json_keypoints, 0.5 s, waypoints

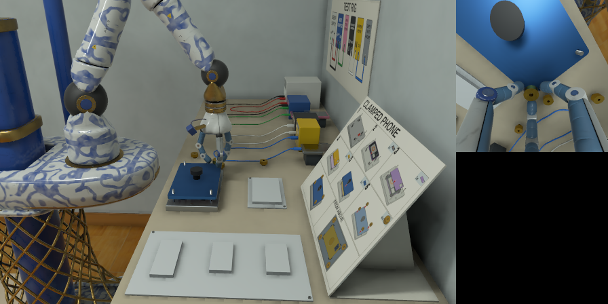R 408 35 59, 0 1 -100, -30 95 1, 32, tips 0 -24 147, 21 12 146, -21 12 147. Base. Camera 500 -982 505, -5 92 -38, 100 5 -1
{"arm": {"points": [408.1, 33.7, 179.1, 415.8, 10.4, 58.7, 400.3, 60.1, 59.4], "thumb": [0.0, -24.0, 146.8], "index": [20.8, 12.0, 146.2], "middle": [-21.0, 11.8, 146.6]}, "base": [0.0, 0.0, 0.000]}

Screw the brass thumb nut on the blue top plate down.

{"arm": {"points": [407.5, 34.1, 179.6, 427.4, 30.0, 59.6, 387.6, 40.7, 59.7], "thumb": [0.0, -17.7, 145.9], "index": [15.8, 8.9, 145.3], "middle": [-15.6, 8.8, 145.7]}}
